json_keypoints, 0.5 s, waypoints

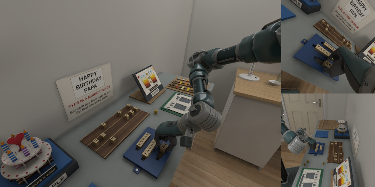R 353 -114 830, 0 0 -100, 95 -30 0, 8, tips 16 31 124, 15 64 125, 7 45 63, -10 43 56, -22 42 51. Base. Camera 344 265 1284, 24 -84 -49, -96 -28 1
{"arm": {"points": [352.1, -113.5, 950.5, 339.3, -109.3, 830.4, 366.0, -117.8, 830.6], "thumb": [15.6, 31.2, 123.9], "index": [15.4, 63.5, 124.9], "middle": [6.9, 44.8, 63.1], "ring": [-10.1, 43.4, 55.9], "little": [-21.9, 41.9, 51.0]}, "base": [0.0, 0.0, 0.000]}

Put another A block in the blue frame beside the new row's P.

{"arm": {"points": [351.8, -114.8, 949.2, 336.1, -109.3, 829.2, 368.5, -119.6, 829.3], "thumb": [15.5, 26.7, 124.0], "index": [15.4, 67.1, 125.1], "middle": [6.9, 44.9, 63.1], "ring": [-10.4, 42.8, 56.0], "little": [-21.4, 41.5, 51.1]}, "base": [-0.1, 0.0, 0.000]}
